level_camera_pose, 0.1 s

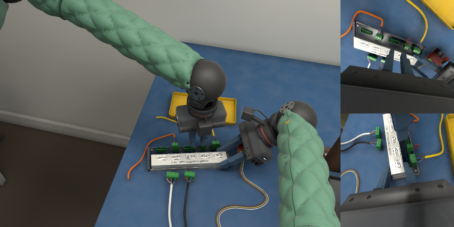R 149 699 459, -72 69 -4, -6 -1 100, 34. L 78 656 479, 0 100 -1, 98 0 18, 18. Camera 728, 1 75 66, 100 -1 0
R537675365428569496494499600034 L520664370500600499598500518018

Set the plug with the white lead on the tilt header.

R537675365428570497494499600001 L513663364500600499594500533018
